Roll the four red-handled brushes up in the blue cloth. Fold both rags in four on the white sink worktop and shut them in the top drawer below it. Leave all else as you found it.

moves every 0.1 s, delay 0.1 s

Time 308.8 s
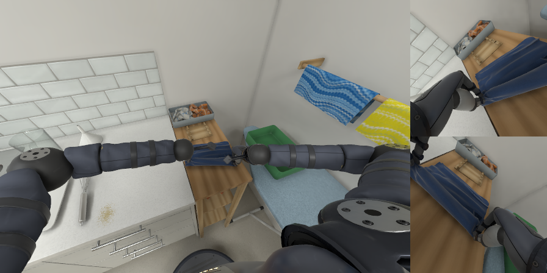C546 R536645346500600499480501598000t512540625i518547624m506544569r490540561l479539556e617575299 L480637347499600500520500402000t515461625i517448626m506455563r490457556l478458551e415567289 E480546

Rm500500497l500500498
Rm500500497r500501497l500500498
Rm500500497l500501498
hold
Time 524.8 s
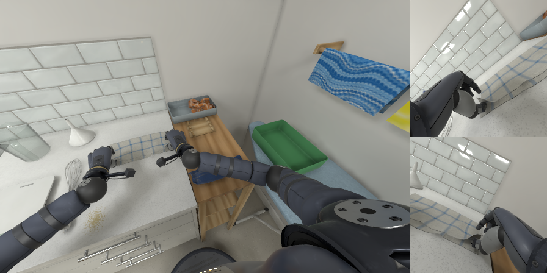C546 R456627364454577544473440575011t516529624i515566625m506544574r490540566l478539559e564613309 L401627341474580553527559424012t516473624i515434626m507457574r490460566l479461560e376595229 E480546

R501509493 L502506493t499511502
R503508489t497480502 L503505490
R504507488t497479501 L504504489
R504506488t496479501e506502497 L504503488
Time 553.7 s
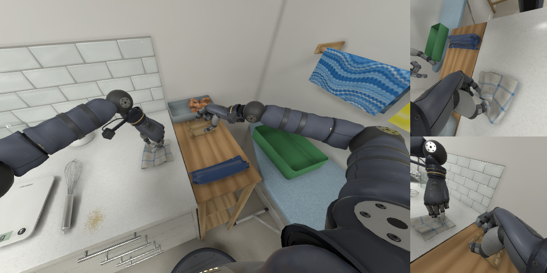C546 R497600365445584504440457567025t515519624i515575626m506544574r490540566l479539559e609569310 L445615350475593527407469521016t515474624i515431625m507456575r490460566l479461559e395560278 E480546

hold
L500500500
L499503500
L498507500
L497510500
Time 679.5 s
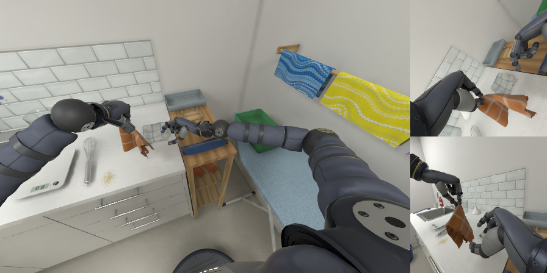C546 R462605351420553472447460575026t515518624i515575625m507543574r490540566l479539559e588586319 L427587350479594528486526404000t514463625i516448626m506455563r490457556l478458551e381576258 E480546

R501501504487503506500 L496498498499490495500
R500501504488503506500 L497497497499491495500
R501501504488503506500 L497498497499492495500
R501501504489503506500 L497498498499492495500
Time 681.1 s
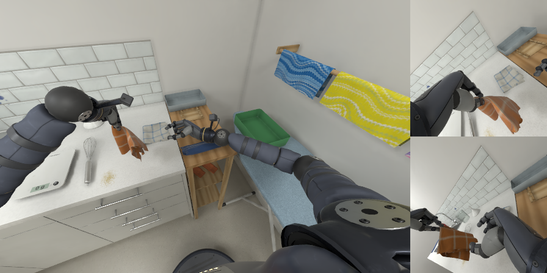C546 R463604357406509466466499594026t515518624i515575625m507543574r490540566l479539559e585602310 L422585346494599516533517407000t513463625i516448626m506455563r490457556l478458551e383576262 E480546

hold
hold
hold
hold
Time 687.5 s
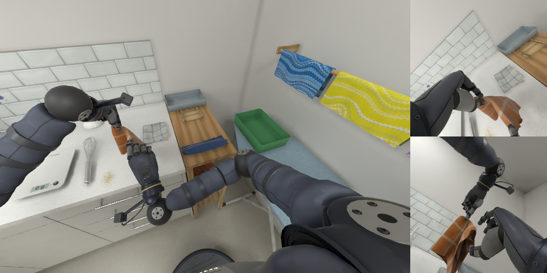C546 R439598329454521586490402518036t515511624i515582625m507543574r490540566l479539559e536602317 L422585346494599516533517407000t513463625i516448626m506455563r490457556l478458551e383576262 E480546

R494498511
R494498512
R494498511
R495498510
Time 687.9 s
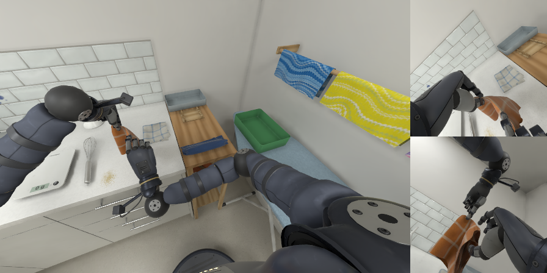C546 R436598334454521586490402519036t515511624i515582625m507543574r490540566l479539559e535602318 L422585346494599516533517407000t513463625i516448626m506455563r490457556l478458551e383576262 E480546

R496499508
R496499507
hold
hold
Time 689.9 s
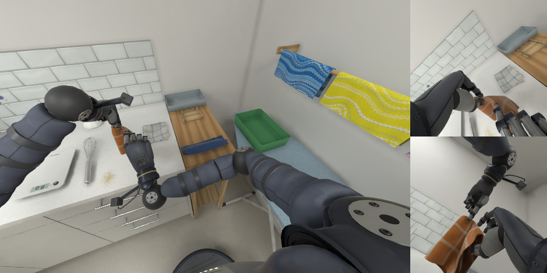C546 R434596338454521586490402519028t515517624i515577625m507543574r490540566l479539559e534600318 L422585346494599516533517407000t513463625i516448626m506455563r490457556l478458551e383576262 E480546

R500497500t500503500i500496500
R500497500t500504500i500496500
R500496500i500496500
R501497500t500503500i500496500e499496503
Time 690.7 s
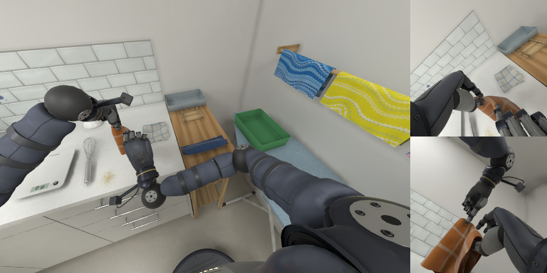C546 R434593337454520587491402518016t515524624i516566625m507543574r490540566l479539559e534599319 L422585346494599516533517407000t513463625i516448626m506455563r490457556l478458551e383576262 E480546

R502500497i500496500
R502500497t500504500i500495500
R502501497t499504500i500495500
R501500497i500495500
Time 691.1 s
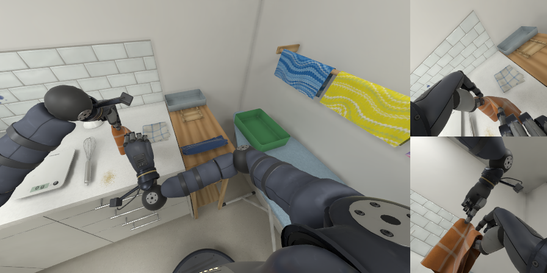C546 R435593336454520586491402518009t515528624i516561625m507543574r490540566l479539559e535599319 L422585346494599516533517407000t513463625i516448626m506455563r490457556l478458551e383576262 E480546

R501500498t500504500i501495500
Rt500504500i501495500
Rt500504500i501495500
Rt500504500i500495499
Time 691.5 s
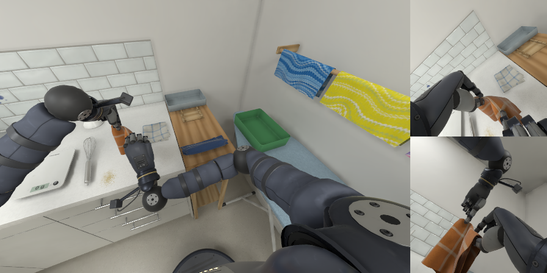C546 R435593335454520587491402518001t515533624i516555626m507543574r490540566l479539559e535599319 L422585346494599516533517407000t513463625i516448626m506455563r490457556l478458551e383576262 E480546

Rt500504500i500494499
Rt500504500
Rt500505500i501496499
Rt500506500i501495499
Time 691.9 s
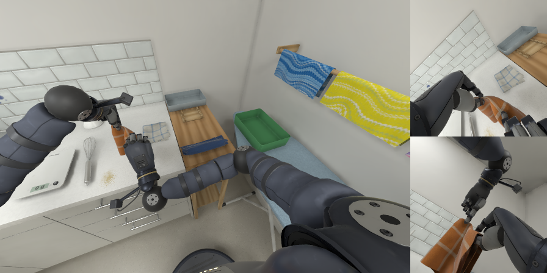C546 R435594336454520587491402518000t515536625i517552626m507543574r490540566l479539559e535599319 L422585346494599516533517407000t513463625i516448626m506455563r490457556l478458551e383576262 E480546

Rt500507499
Rt500508499i500498499
Rt501513496i501490497m500500499r500500499l500500499
Rt502521492i503481492m500500497r500500497l500500497
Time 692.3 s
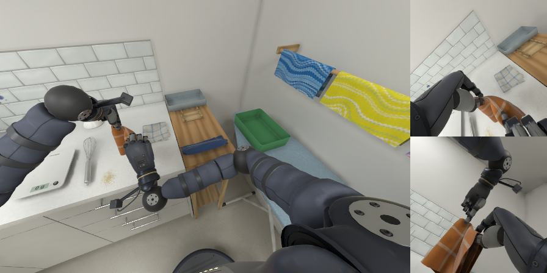C546 R435594336454520587491402518000t515537626i517552626m507543574r490540566l479539559e535599319 L422585346494599516533517407000t513463625i516448626m506455563r490457556l478458551e383576262 E480546

Rt503528488i505474488l501500497
Rm500500497r500500497
Rm500500497r500500497l501501498
Rm500500497r500500497l500501498
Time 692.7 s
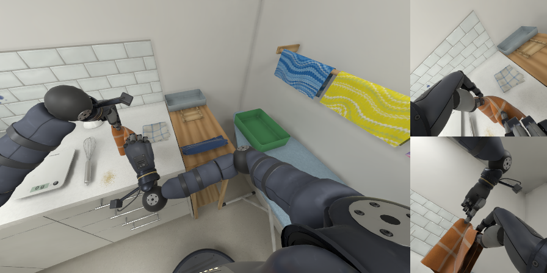C546 R435593336454520587491402518000t515538625i517552626m507543571r490540563l479539556e535599319 L422585346494599516533517407000t513463625i516448626m506455563r490457556l478458551e383576262 E480546

Rm500500497r500500497l500500498
Rm500500497r500500497l500500498
Rm500500497l500501498
Rm500500497r500501498l500501498
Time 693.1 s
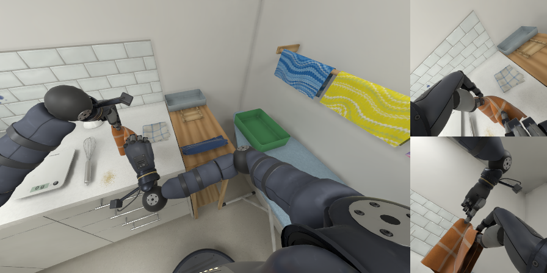C546 R435593336454520587491402518000t515538625i517552626m507544567r491540559l479540553e535599319 L422585346494599516533517407000t513463625i516448626m506455563r490457556l478458551e383576262 E480546

Rm500500497
Rm500501498r499501499l500501499
Rr499501499l500501499
Rm500501499
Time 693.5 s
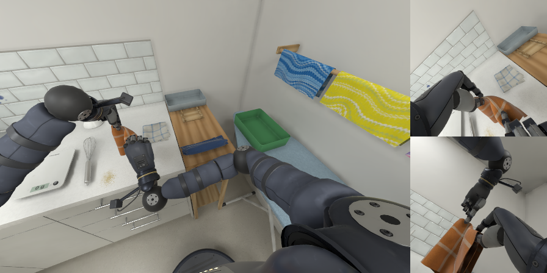C546 R435593336454520587491402518000t515538625i517552626m507544563r490541557l478541552e535599319 L422585346494599516533517407000t513463625i516448626m506455563r490457556l478458551e383576262 E480546

R501500498499498499500r500501499 L500501498
R502501497499496498500r500502499 L500502496
R503501497499495498500 L500503495499499500500
R503501497499494498500 L501502494
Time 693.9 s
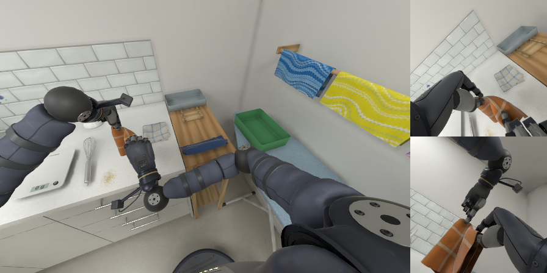C546 R436594335452522585489402519000t515538625i517552626m507545563r490542556l478542551e536599320 L422585345494599516533517407000t513463625i516448626m506455563r490457556l478458551e383576261 E480546

R502501497499494497500 L501502494499500499500
R502501496499494497500 L500503494
R502501496499494497500 L500503494
R503502496499493498500 L500503494499500500500
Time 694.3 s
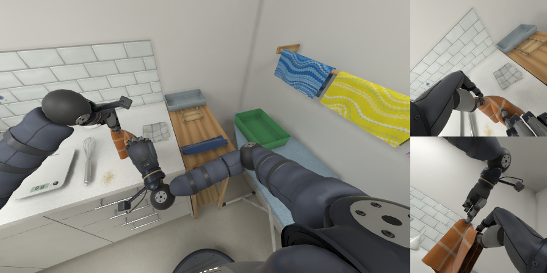C546 R436594333446525580484403519000t515538625i517552626m507545563r490543556l478542551e541597321 L422587343495599515534516407000t513463625i516448626m506455563r490457556l478458551e382577260 E480546

R503502496499493497500 L500503493
R503501496499493497500e511490507 L500504493498500500500
R503501496499492497500 L500504493
R503502496499491497500 L500504492499500499500
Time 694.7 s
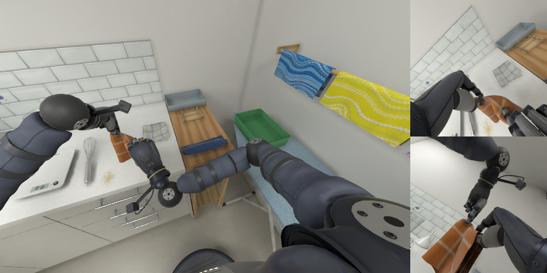C546 R437595331438529573477404518000t515538625i517552626m507545563r490543556l478542551e547593325 L422588340495599513534514407000t513463625i516448626m506455563r490457556l478458551e381578258 E480546

R503502496498491496500 L500504491499500499500
R503502495498491496500 L500504491
R503502495498490496500 L501505491498500499500
R503502495499490496500 L501505491
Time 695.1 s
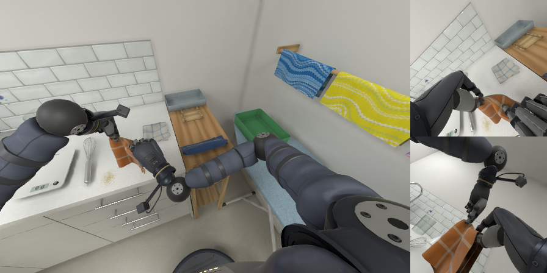C546 R438596329431534565470406517000t515538625i517552626m507545563r490543556l478542551e552591326 L422590336495599512534513407000t513463625i516448626m506455563r490457556l478458551e380579256 E480546

R503502495499489495500 L500505491498500500500e496499494
R503503495498489495500 L500505490498500500500e495499493
R503502496498489495500 L500505489
R503503495498488495500 L500506489498500499500
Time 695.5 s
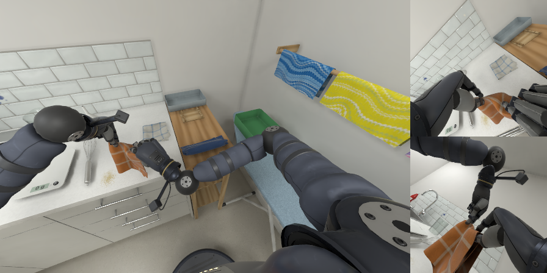C546 R439598327425540553461409514000t515538625i517552626m507545563r490543556l478542551e558585328 L422592332496600509534510406000t513463625i516448626m506455563r490457556l478458551e379579253 E480546

R503502495498488495500 L500506489498500499500
R503502495498489495500 L500506489498500499500
R502502495498488495500 L500506489
R501502495498488495500 L500506489498500499500
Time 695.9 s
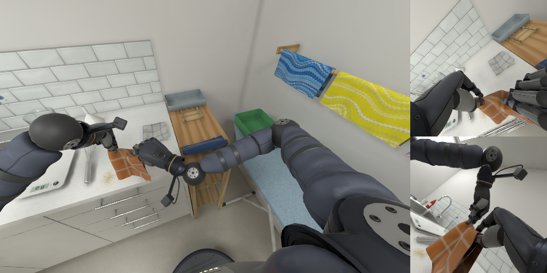C546 R440599324420547538453412509000t515538625i517552626m507545563r490543556l478542551e564579330 L423595327498600507534507406000t513463625i516448626m506455563r490457556l478458551e377580250 E480546

R502503496498488495500e508487502 L500506489
R501503496498488496500e507489502 L500505489498500500500
R501503496498489495500e506492501 L500505490498500500500
R501502495498489495500e506495500 L501505490498500499500
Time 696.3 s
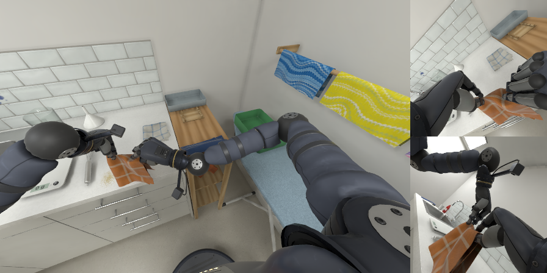C546 R440601321418553522446416502000t515538625i517552626m507545563r490543556l478542551e567574331 L423598323498600504534505406000t513463625i516448626m506455563r490457556l478458551e376581247 E480546

R501501495498489496500 L500505490
R500502496498490496500 L500506490499500499500
R500502496498490496500 L500505491498500500500
R500502497498491496500e503511496 L500505491498500500500
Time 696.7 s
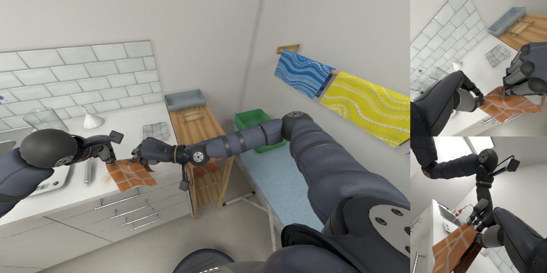C546 R441602318420560506440420495000t515538625i517552626m507545563r490543556l478542551e570575330 L423600318500600502534502406000t513463625i517448626m506455563r490457556l478458551e375582243 E480546

R500502498499492496500e498497501 L501505491
R499501497499492497500e492480507 L500504492499500499500
R499501496498492497500 L499504493
R499502496498492496500 L499504493499500499500
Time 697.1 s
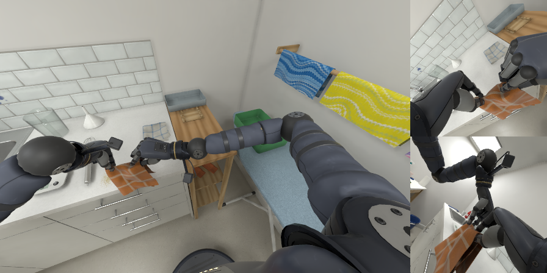C546 R441603317423564495437423488000t515538625i517552626m507545563r490543556l478542551e568569332 L423602314500600500534500406000t513463625i517448626m506455563r490457556l478458551e373583240 E480546

R499501497499492497500 L500503493498500500500
R500501497499493497500 L501503494
R500502497498494497500 L501503494499500500500
R500501498498494497500 L501503494
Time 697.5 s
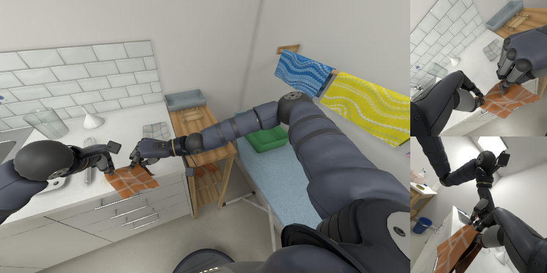C546 R441604316427567487435426483000t515538625i517552626m507545563r490543556l478542551e563558334 L423604312500600499534499406000t513463625i517448626m506455563r490457556l478458551e373583239 E480546

R499501498499494497500 L500503494499500499500
R499501497500494497500 L499503495
R499501498499495498500 L500502495
R500501498499495498500 L501502496
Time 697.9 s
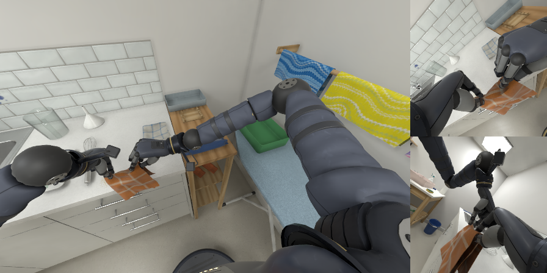C546 R441605314432570479433429478000t515538625i517552626m507545563r490543556l478542551e555548335 L423605309501600498534497406000t513463625i517448626m506455563r490457556l478458551e373583236 E480546

L500501498499500500500
L500500499
hold
hold
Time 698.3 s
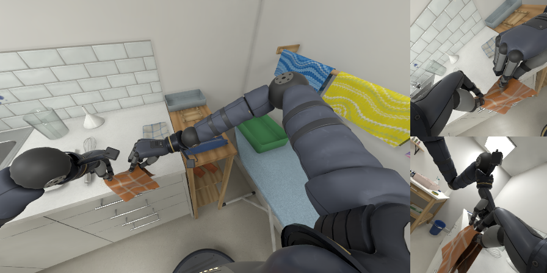C546 R441605314434571476433429476000t515538625i517552626m507545563r490543556l478542551e554546335 L423606308501600497534496406000t513463625i517448626m506455563r490457556l478458551e373583236 E480546

hold
hold
hold
hold
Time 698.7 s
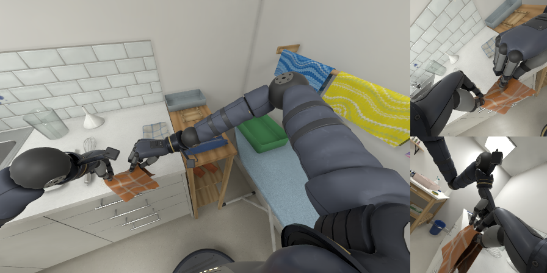C546 R441605314434571476433429476000t515538625i517552626m507545563r490543556l478542551e554546335 L423606308501600497534496406000t513463625i517448626m506455563r490457556l478458551e373583236 E480546

hold
hold
hold
hold
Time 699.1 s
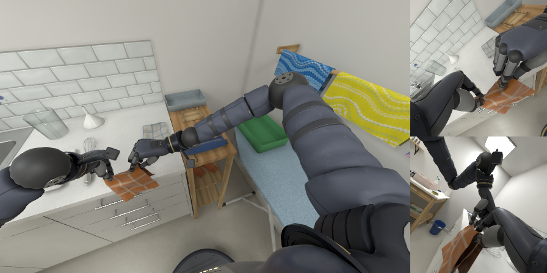C546 R441605314434571476433429476000t515538625i517552626m507545563r490543556l478542551e554546335 L423606308501600497534496406000t513463625i517448626m506455563r490457556l478458551e373583236 E480546

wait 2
R501502498 L501501497
R502504495 L502501495
R503505493 L502501494499500500500
R503504494 L502501494
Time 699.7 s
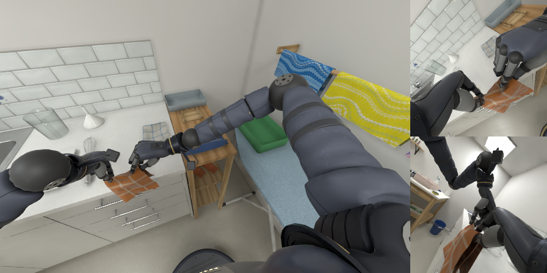C546 R441607312434571476433429476000t515538625i517552626m507545563r490543556l478542551e555548335 L423606306501600496534496406000t513463625i517448626m506455563r490457556l478458551e372583235 E480546

R502502497
L500500499
hold
hold
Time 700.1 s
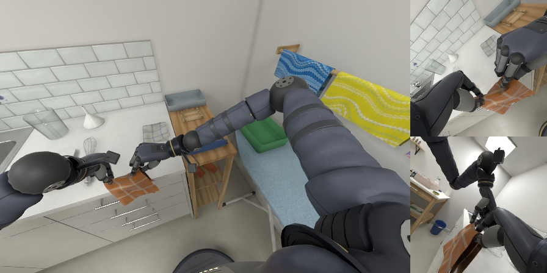C546 R442607311434571476433429476000t515538625i517552626m507545563r490543556l478542551e555549335 L424606305501600496534496406000t513463625i517448626m506455563r490457556l478458551e372583235 E480546

hold
R500502500 L500502500
R500509500e500509500 L500508500e499506500
R500517500e500517500 L500517499e499515500
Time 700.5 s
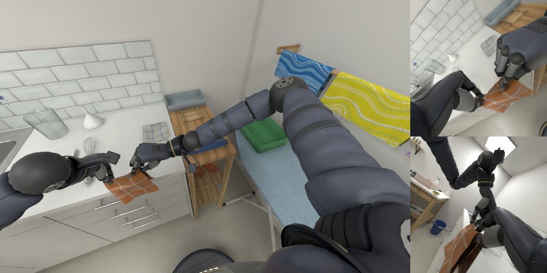C546 R442608311434571476433429476000t515538625i517552626m507545563r490543556l478542551e555549335 L424607306501600496534496406000t513463625i517448626m506455563r490457556l478458551e372583235 E480546

R500523500e500523500 L500523500e500522499
R500524500e499523500 L500524500e500522498
R500523500e500522500 L500523500e500521499
R500520500e500520500 L500520499e500520500
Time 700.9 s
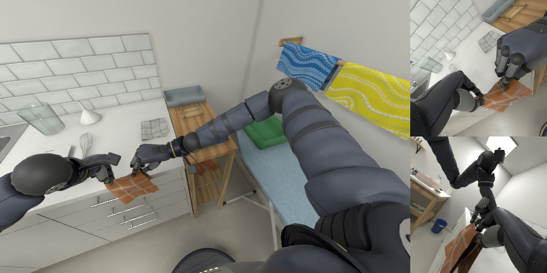C546 R442609311434571476433429476000t515538625i517552626m507545563r490543556l478542551e555550335 L424608305501600496534496406000t513463625i517448626m506455563r490457556l478458551e372583234 E480546

R500513500e501516500 L500514500e500518502
Le500510503
R501500500
hold
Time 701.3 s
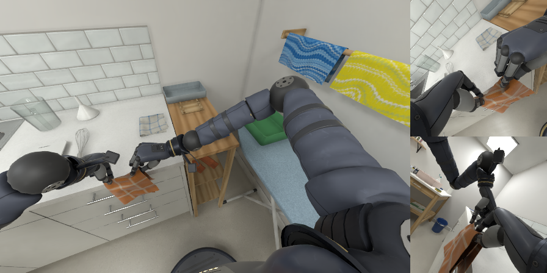C546 R442607311433571476433429476000t515538625i517552626m507545563r490543556l478542551e555549335 L424606305501600496534496406000t513463625i517448626m506455563r490457556l478458551e372582235 E480546

R501501499
hold
hold
hold
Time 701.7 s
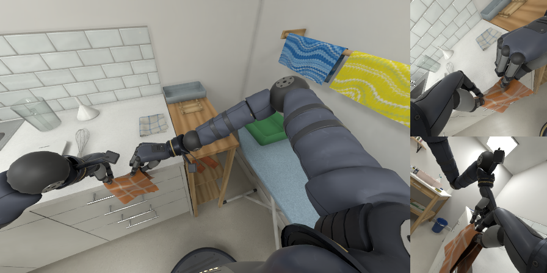C546 R442607311434571476433429476000t515538625i517552626m507545563r490543556l478542551e555549335 L424606305501600496534496406000t513463625i517448626m506455563r490457556l478458551e372583235 E480546

hold
hold
hold
hold
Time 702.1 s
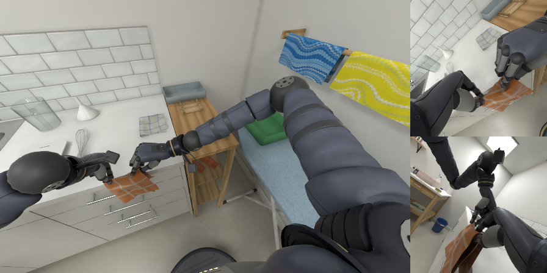C546 R442607311434571476433429476000t515538625i517552626m507545563r490543556l478542551e555549335 L424606305501600496534496406000t513463625i517448626m506455563r490457556l478458551e372583235 E480546

hold
hold
hold
hold
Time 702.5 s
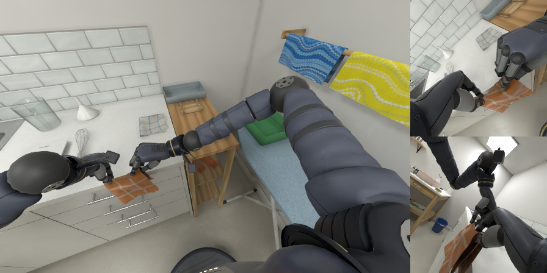C546 R442607311434571476433429476000t515538625i517552626m507545563r490543556l478542551e555549335 L424606305501600496534496406000t513463625i517448626m506455563r490457556l478458551e372583235 E480546

hold
R499501504 L499501503
R497502507 L498502507
R497502509 L497502509
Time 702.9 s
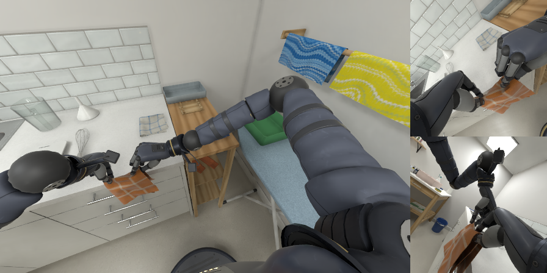C546 R441608313434571476433429476000t515538625i517552626m507545563r490543556l478542551e554549335 L423606307501600496534496406000t513463625i517448626m506455563r490457556l478458551e372583236 E480546

R497502509 L496502510
R497502510 L497502510501500500500
R497502510 L497502510
R496502510 L497502510501501500500
